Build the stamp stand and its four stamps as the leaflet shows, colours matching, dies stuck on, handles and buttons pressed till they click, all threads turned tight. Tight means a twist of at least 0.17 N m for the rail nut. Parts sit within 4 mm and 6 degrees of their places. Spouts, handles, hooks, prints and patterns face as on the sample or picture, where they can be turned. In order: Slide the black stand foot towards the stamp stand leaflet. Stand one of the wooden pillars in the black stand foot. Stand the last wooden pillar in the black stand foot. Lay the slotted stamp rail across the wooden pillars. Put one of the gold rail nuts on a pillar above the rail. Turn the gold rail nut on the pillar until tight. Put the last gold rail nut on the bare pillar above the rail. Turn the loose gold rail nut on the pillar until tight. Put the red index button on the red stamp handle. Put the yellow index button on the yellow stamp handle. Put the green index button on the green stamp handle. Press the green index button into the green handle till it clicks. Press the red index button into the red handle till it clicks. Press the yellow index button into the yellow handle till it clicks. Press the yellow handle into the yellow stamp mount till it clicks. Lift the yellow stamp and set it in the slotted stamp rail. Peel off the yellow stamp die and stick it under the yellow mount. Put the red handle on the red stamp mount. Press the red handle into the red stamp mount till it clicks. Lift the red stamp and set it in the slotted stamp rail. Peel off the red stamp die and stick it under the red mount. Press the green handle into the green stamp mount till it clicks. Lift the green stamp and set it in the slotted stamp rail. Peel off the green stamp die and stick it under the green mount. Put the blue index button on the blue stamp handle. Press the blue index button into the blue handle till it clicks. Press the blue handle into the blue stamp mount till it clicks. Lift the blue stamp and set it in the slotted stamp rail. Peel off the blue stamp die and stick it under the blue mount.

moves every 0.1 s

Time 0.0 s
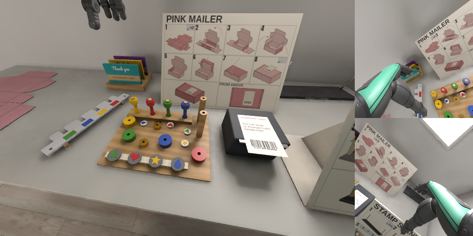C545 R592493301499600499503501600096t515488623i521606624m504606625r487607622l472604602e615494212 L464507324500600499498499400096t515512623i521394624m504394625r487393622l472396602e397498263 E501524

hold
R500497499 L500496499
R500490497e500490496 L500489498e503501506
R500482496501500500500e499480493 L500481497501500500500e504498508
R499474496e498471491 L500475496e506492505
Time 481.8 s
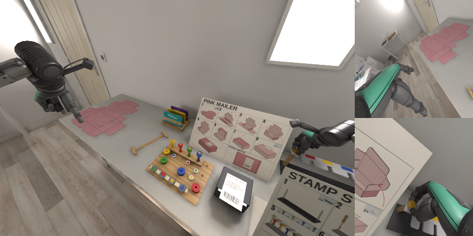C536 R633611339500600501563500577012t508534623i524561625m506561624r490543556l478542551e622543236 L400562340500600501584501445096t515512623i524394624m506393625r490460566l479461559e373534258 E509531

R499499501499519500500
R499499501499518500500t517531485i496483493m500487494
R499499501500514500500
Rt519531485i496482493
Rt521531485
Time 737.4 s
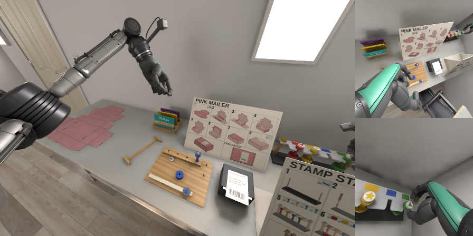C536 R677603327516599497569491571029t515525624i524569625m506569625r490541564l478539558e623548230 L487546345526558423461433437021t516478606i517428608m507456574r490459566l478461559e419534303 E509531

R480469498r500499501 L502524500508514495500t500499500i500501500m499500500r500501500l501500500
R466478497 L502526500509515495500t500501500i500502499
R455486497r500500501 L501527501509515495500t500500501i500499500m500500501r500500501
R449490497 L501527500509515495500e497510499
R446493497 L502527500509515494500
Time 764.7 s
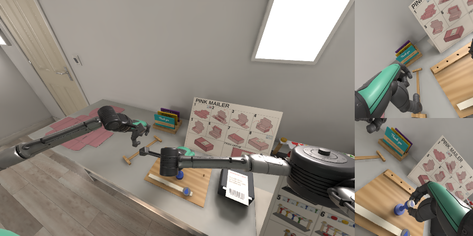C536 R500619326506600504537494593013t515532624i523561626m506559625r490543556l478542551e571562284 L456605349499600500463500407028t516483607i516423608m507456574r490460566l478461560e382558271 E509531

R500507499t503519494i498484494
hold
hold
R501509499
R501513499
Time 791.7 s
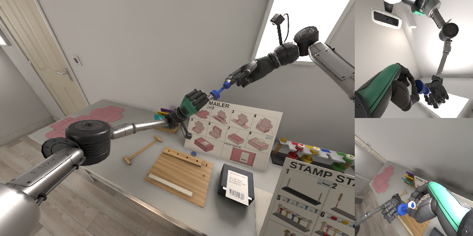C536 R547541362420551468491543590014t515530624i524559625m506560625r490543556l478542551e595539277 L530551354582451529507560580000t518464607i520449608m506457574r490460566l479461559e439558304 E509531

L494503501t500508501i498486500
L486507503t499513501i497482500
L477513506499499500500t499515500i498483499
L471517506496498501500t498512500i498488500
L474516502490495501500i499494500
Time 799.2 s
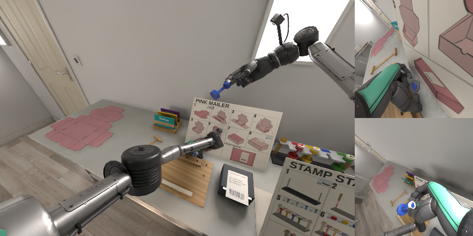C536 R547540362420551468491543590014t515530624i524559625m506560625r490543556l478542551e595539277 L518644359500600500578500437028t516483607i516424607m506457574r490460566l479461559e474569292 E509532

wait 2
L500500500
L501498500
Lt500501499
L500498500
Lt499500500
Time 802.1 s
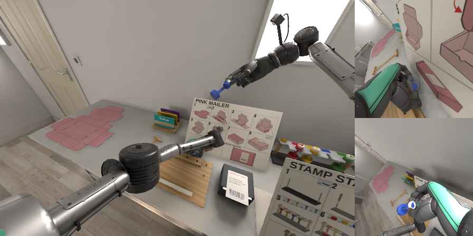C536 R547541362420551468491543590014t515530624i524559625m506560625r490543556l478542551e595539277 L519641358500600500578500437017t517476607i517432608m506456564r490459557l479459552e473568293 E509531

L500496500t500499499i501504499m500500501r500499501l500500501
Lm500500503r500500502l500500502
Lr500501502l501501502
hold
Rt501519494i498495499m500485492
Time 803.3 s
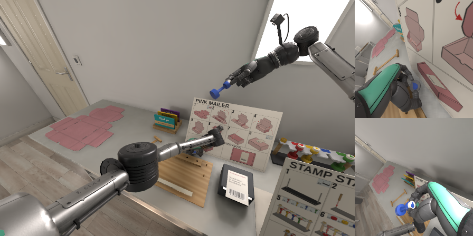C536 R547541362420551468491543590015t515530624i523559625m508560625r490543556l478542551e595539277 L519640358500600500578500437017t517476607i518432608m506456567r490459559l479460554e472568294 E509531

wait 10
Rt502519494
hold
hold
hold
hold
hold
hold
hold
hold
hold
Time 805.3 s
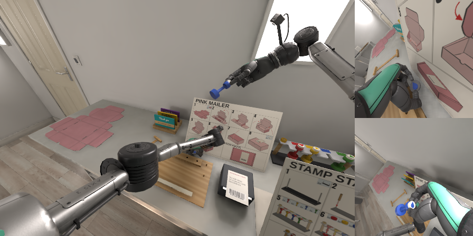C536 R547541362420551468491543590015t515530624i523559625m508560625r490543556l478542551e595539277 L519640358500600500578500437017t517476607i518432608m506456567r490459559l479460554e472568294 E509531

Rt503519494i500495498m497484491
hold
hold
hold
Rt499519494
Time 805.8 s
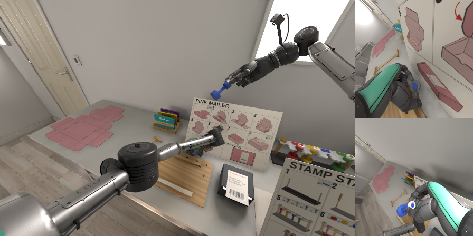C536 R547541362420551468491543590014t518530624i524559625m504559624r490543556l478542551e595539277 L519640358500600500578500437017t517476607i518432608m506456567r490459559l479460554e472568294 E509531

hold
L500496500
L500490500
Rt498518494 L500482500
L499473500
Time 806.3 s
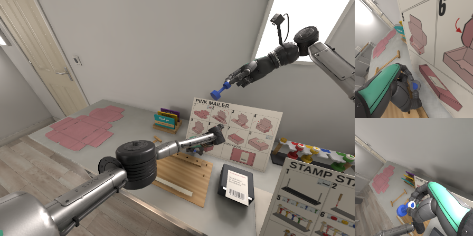C536 R547541362420551468491543590014t517530624i524559625m504559624r490543556l478542551e595539277 L519636358500600500578500437017t517476607i518432608m506456567r490459559l479460554e470567295 E509531

L498468499499502500500e483488512
L496468497499505500500
Rt497518494 L494471495500510500500i500505498m500500501r500500501
L491473493500515500500t499498499
L488473491500518500500t499497499i501506497m500500499r500499499l500500499
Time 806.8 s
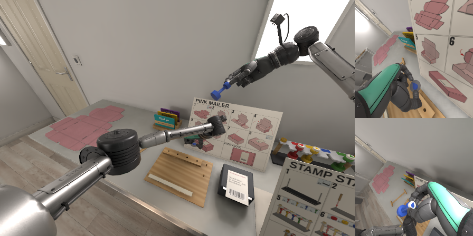C536 R547541362420551468491543590014t515530624i524559625m504559625r490543556l478542551e595539277 L516621356500600500568500427017t517476607i517432608m506456568r490459560l479460554e457562301 E509531

L487473491499519500500m500500498r500499498l500499499
L488473491500519500500i501507497m500500497r500499498l500499498e463488507
L489474491501519500500t500496498m500500497r500499498e466486505
L489477492502518501500
L490480494505516502500t499497499i501506498l500500499
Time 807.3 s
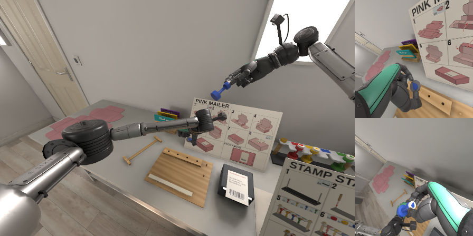C536 R547541362420551468491543590014t514530624i524559625m504559625r490543556l478542551e595539277 L510608352500600502540502408017t517476607i517433608m506456564r490457557l478459552e438557305 E509531

L490484495509514503500t499499499i501504498m500500501l501500500
L490487496511513504500m500500503r500501501l500501501
L490489497513513505500r500501502l500501502
L490491497514512505500t500498499m500500503r500501502
L490491497514512504500
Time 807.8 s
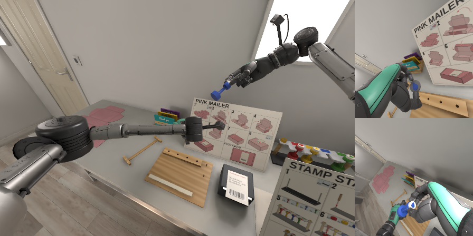C536 R547541362420551468491543590014t514530624i524559625m504559625r490543556l478542551e595539277 L505601351495597523516523404017t517476607i518433608m506456567r490458559l478460554e426554304 E509531

L489490498514512504500
L489490498514513504500e478491495
L490491497513513504500
L490491498513512504500
L489491498514512504500
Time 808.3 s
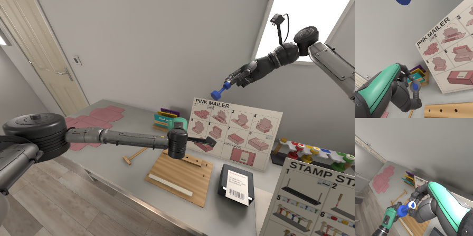C536 R547541362420551468491543590014t514530624i524559625m504559625r490543556l478542551e595539277 L499595350497588547492547412017t517476608i518433607m506456568r490459559l478460554e414550301 E509531

L489491497514512504500
L489491497514512505500
Rt498518494i498494498m502485492 L489491498514512505500
L489491498514513504500e476493486
L488491498514513504500i500504499r500500501l501500501e476493485
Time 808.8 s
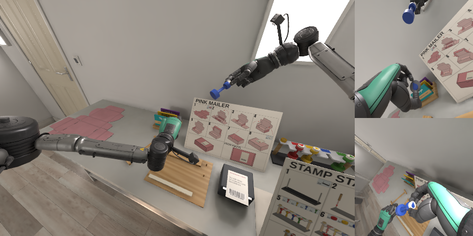C536 R547541362420551468491543590014t512530624i523558625m507560625r490543556l478542551e595539277 L494590350503573568469565431017t517476608i518433607m506456568r490459559l478460554e402548294 E509531

Rt501518494i499496498m499485492 L488491499514512504500i500503499
Rt504518495i499497499 L489492499514512504500t499497498i500504499
L490491499514513504500
Rt506519494 L492493498511510503500
L496496499506505502500i501505498m500500499r499500499l500500499
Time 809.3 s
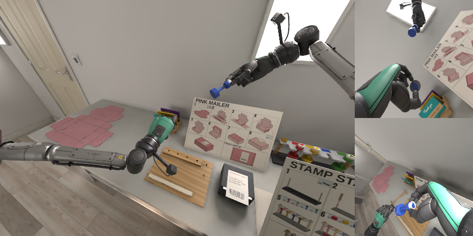C536 R547540362420551468491543590014t511530624i523558625m508561625r490543556l478542551e595539277 L489585350515556582452576457017t517476607i517432608m506456568r490459560l479460555e391546286 E509531

Lt500498499i501504499
hold
L500500500i501504498m500500501r500500501l500500501
hold
hold
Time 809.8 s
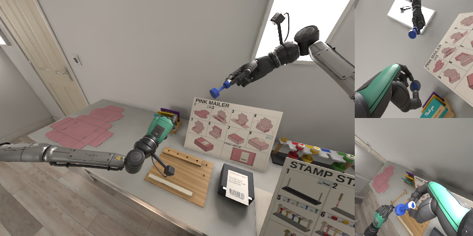C536 R547540362420551468491543590014t513530624i523558625m508561625r490543556l478542551e595539277 L489584350516555582451577459017t517476607i518432608m506456568r490459560l478460555e390546285 E509531

Rt504519495i499495499 L499496499506505501500
L499493499512510502500
L502492498515511503500
L505492498516511503500e498499498
Rt504519494i499495498 L509492498516511503500r500500499
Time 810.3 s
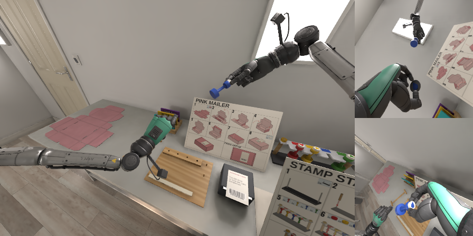C536 R547540362420551468491543590015t514530624i523559625m508560625r490543556l478542551e595539277 L490581349526538588444581482017t517476607i518432608m506456568r490459561l478460555e388546283 E509531

L512491498516510503500
L513491498516510502500
L512491499516510502500
L512492499516510502500
L512491498516510502500
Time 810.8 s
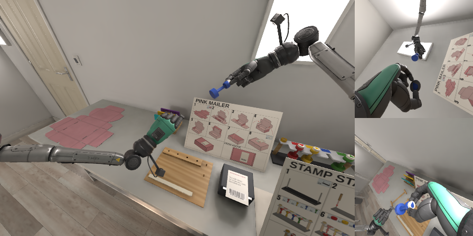C536 R547540362420551468491543590015t515530624i523559625m508560625r490543556l478542551e595539277 L497576349542514590440579516017t517476607i518432608m506456568r490459560l478460555e391547286 E509531

L512491498516511502500
L512491499516511502500e511495511
L513491500516510503500
L513490500516510502500
L512491499516510502500
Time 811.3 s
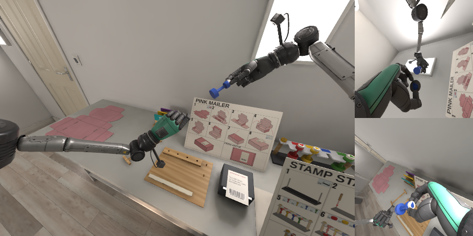C536 R547540362420551468491543590015t515530624i523559625m508560625r490543556l478542551e595539277 L504570348558490581443567548017t517476607i518432608m506456568r490459560l478460555e397545291 E509531

L512491499516510502500
Ri499495498m497484491 L513491500516510503500
L513491500516510503500
L513490500516510502500
L512490500516510502500
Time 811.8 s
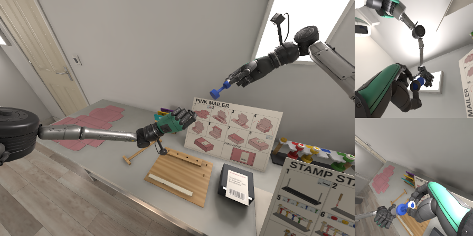C536 R547540362420551468491543590014t517530624i523559625m505559625r490543556l478542551e595539277 L511565347572472563453546575017t517476607i518432608m506456568r490459560l478460555e405543297 E509531

L512490500516510502500
L512490500516510502500
L512491500514509502500
Rt499519494m500486493 L510493500511507502500
L507494500508505502500
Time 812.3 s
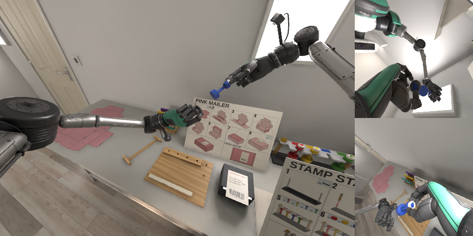C536 R547540362420551468491543590014t517530624i523559625m505559625r490543556l478542551e595539277 L517560346582461541466523591017t517476607i518432608m506456568r490459560l478460555e414540302 E509531

L504496500505503501500
L501498500503501500500
hold
L500500500500500500500
Rt499518494
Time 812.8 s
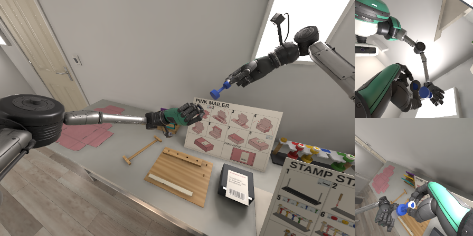C536 R547540362420551468491543590014t516530624i523559625m504559625r490543556l478542551e595539277 L519559346584459537468518593017t517476607i518432608m506456568r490459560l478460555e417540303 E509531

hold
hold
hold
Rt498518493m501485492 L503496502
L508493504500501500500
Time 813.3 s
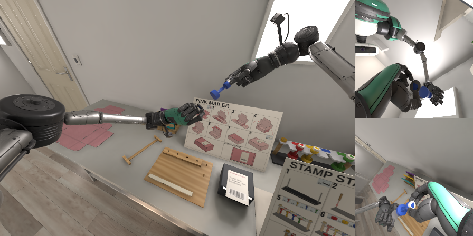C536 R547540362420551468491543590014t515530624i523559625m505560625r490543556l478542551e595539277 L519559347584459537468518593017t517476607i518432608m506456568r490459560l478460555e417540303 E509531

L514488507499502500500
L519485510499502500500
Rt502519495i500496499 L520484510
L517487508500501499500
L512491506
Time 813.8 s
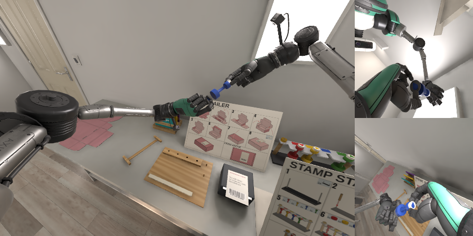C536 R547540362420551468491543590014t513530624i524558625m507560625r490543556l478542551e595539277 L528552351585459534471519594017t517476607i518432608m506456568r490459560l478460555e425538305 E509531

L509494504
L506495503
L505496502
Rt503519494 L503497501
hold
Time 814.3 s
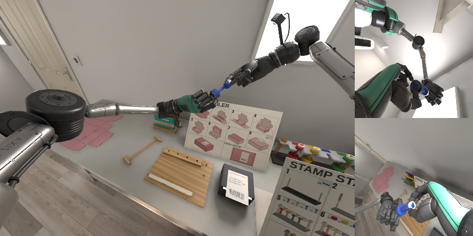C536 R547540362420551468491543590014t513530624i524558625m507560625r490543556l478542551e595539277 L531550353585459534471519594017t517476607i518432608m506456568r490459560l478460555e429538306 E509531

hold
hold
hold
L502498501
L503497501
Rt504519494 L503497501
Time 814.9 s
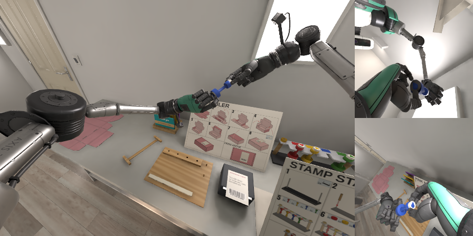C536 R548540362420551468492543590014t514530624i524558625m507560625r490543556l478542551e595539277 L531550353585459534471519594017t517476607i518432607m506456568r490459560l478460555e429538306 E509531

hold
hold
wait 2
L499500499t499496498i500506499m500500499l501500499
L497501498m500500498r500499498l501499498
L494503497m500500497
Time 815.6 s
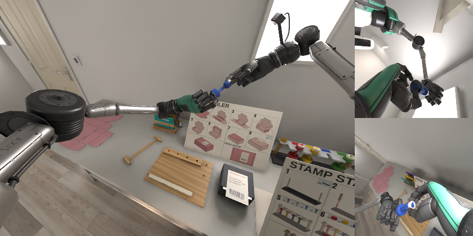C536 R547540362420551468491543590014t515530624i524559625m507560625r490543556l478542551e595539277 L531550353585459534471519594017t517476607i517432608m506456567r490458559l479460554e428538306 E509531

L493503497t500496498i501506498m500500497r500499498l500499498
L494504497t500498499i501505498
L495503497t500499499i501504498m500500501
L497502498m500500502r500501501l501501501
Lm500500503r500501502l501501502
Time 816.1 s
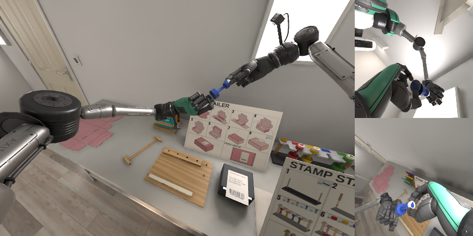C536 R547540362420551468491543590014t516530624i524559625m507560625r490543556l478542551e595539277 L528552351584459534471519594017t517476607i517432608m506456566r490458558l478459552e426539305 E509531

Lr500501502
hold
hold
L500499500501499501500
L500499500502499502500
L500498501503499502500
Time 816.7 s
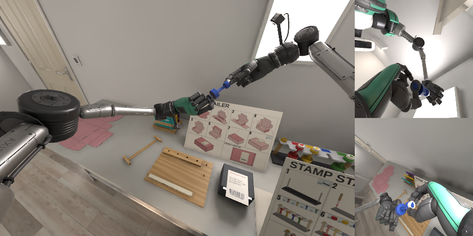C536 R547540362420551468491543590014t516530624i524559625m507560625r490543556l478542551e595539277 L528552351585460535470517594017t517476607i517432608m506456567r490459560l479460554e425538305 E509531

L500498501504499502500
L501498501504499502500
L501499501504499502500
L501499501504498502500
L500498501504498503500
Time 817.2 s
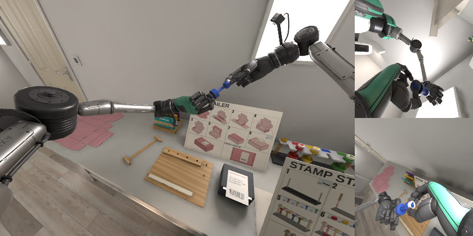C536 R547540362420551468491543590014t516530624i524559625m507560625r490543556l478542551e595539277 L528551352585460534467510594017t517476607i517432608m506456567r490459560l479460554e425536305 E509531

L500497501504499503500
L501497501503499502500
L504497502502499501500
L506496503
Rt500519494 L507495503
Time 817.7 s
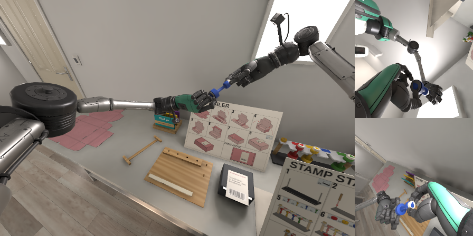C536 R547540362420551468491543590014t516530624i524559625m507560625r490543556l478542551e595539277 L530550353586461533466504594017t517476607i517432608m506456567r490459560l479460554e426534305 E509531

L506496502
hold
L503497501
hold
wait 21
Rt499519493
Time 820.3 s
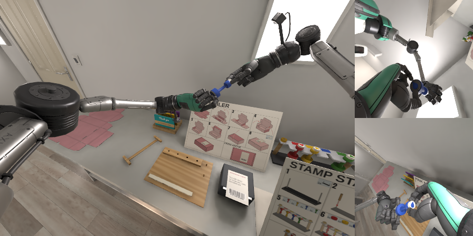C536 R548540362420551468492543590014t516530624i524559625m507560625r490543556l478542551e595539277 L531550354586462533466504594017t517476606i517432607m506456567r490459560l479460554e427534306 E509531

hold
hold
L499499499
L496501498i500504500m500501501r500500501l500500501
L495502498t499500500r500500502
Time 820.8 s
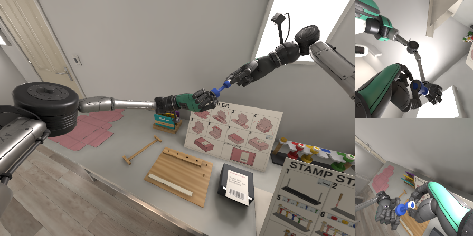C536 R547540362420551468491543590014t515530624i524559625m507560625r490543556l478542551e595539277 L530550353586461533466504594016t517475606i517432608m506456568r490459560l479460554e426534305 E509531

L495502498m500500502l500501502
Li501503499r500500502
Lt500500499m500500502
Ll501500501
Lt501500500i500501500r500501501
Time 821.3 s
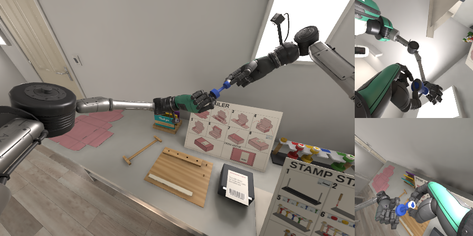C536 R547540362420551468491543590014t514530624i524559625m507560625r490543556l478542551e595539277 L529550353586461533465504594016t516476606i518434608m506456570r490459562l479461556e425534305 E509531

Lm500500501
Rt501518494 Lt501499500l500500501
Lt501497500i500503500m500500504r500500503l500500503
Lt500495500i500505500
Lt500495500i500505500
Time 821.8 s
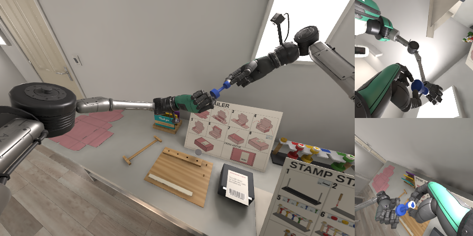C536 R547540362420551468491543590014t514530624i524559625m507560625r490543556l478542551e595539277 L529550353586461533466504594011t517473606i518437608m506457574r490460565l479461559e425534305 E509531

Lt500496500i500505500
Lt501497500i501505500
Rt502518494i498495498 Lt501497500i501505500
Lt500497500i501505500
Lt500496500i501505500
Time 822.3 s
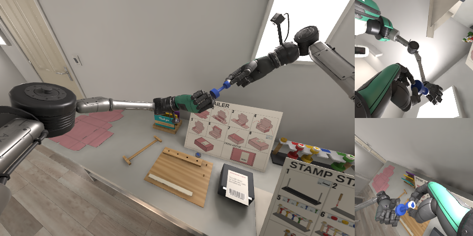C536 R547540362420551468491543590014t515530624i523559625m507560625r490543556l478542551e595539277 L529550353586461533466504594002t518467606i519445608m506457575r490460566l479461560e425534305 E509531

Lt499496500i500504500
Lt500496500
L498501499t500502500i499491500
L493504497t500509500i498485500
L486508494t499515500i498481500e489499497
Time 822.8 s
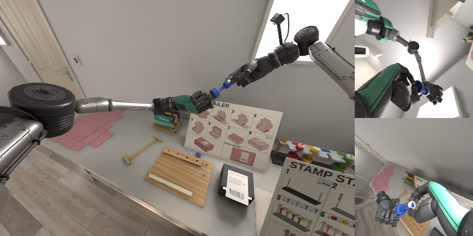C536 R547540362420551468491543590014t515530624i523559625m507560625r490543556l478542551e595539277 L528551352586461533466504594004t517467606i518440608m507457575r490460566l479461560e424535305 E509531

L477513490499499500500t498516501i498483500e480499494
L473515489496497499500e475502492
L477514492491494498500t499505500i499495499
L483512496487492497500
L487512498485491497500
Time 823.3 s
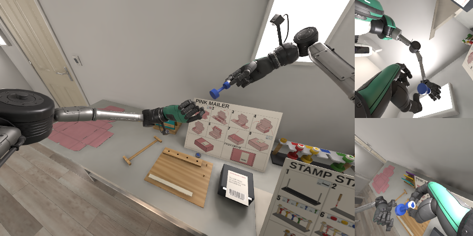C536 R547541362420551468491543590014t515530624i523559625m507560625r490543556l478542551e595539277 L517558349582464544458516590028t516483607i516423607m506457575r490460566l479461560e413537301 E509531

L488511499485490497500
L488510498485490497500
L487510498485490497500
L487509498485490497500
L488509498485490497500
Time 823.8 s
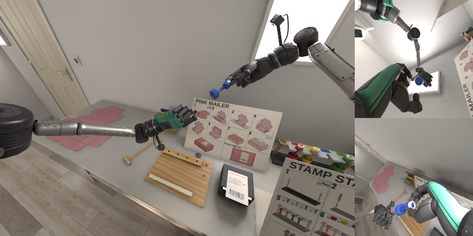C536 R547541362420551468491543590014t515530624i523559625m507560625r490543556l478542551e595539277 L510564349570475567445541573028t516483607i516423607m506457575r490460566l479461560e402541295 E509531

L488509499484490497500
L488510499484490497500
L488509499485490497500
L488509499485490497500
L488509499485490497500
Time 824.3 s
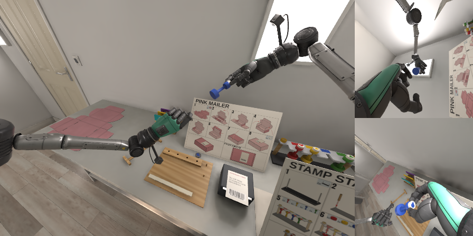C536 R547541362420551468491543590014t515530624i523559625m507560625r490543556l478542551e595539277 L503570349555494583436561547028t516483607i516423607m506457575r490460566l479461560e394545289 E509531

L488509499485490497500
L488509500485489497500e491501492
L488509500485489497500
L488509500485490497500
Rt502518495m499483491 L488509500485490497500
